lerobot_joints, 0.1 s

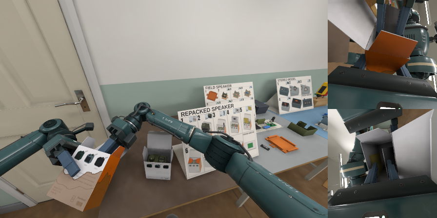R joints 70 -11 -70 60 -47 90 2, 303 204 222, -84 45 -30, 33 -1 -94, 27. L joints 18 66 -19 107 147 -102 162, 280 242 204, -54 -81 -23, -44 4 90, 65. Torso joints 362. Base. Camera 119 6 514, 86 5 -51, 6 -100 0
{"right_j1.pos": 70.4, "right_j2.pos": -11.1, "right_j3.pos": -69.8, "right_j4.pos": 59.8, "right_j5.pos": -46.6, "right_j6.pos": 90.1, "right_j7.pos": 2.0, "right_grip.pos": 24, "left_j1.pos": 18.5, "left_j2.pos": 66.1, "left_j3.pos": -18.6, "left_j4.pos": 106.6, "left_j5.pos": 146.8, "left_j6.pos": -102.0, "left_j7.pos": 161.9, "left_grip.pos": 59, "t1.pos": 362.0, "forward.pos": 0.0, "left.pos": 0.0, "turn_left.pos": 0.0}

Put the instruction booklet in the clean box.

{"right_j1.pos": 70.4, "right_j2.pos": -11.1, "right_j3.pos": -69.8, "right_j4.pos": 59.8, "right_j5.pos": -46.7, "right_j6.pos": 90.1, "right_j7.pos": 1.9, "right_grip.pos": 24, "left_j1.pos": 18.4, "left_j2.pos": 66.2, "left_j3.pos": -18.5, "left_j4.pos": 106.6, "left_j5.pos": 146.8, "left_j6.pos": -102.0, "left_j7.pos": 161.8, "left_grip.pos": 56, "t1.pos": 362.1, "forward.pos": 0.0, "left.pos": 0.0, "turn_left.pos": 0.0}
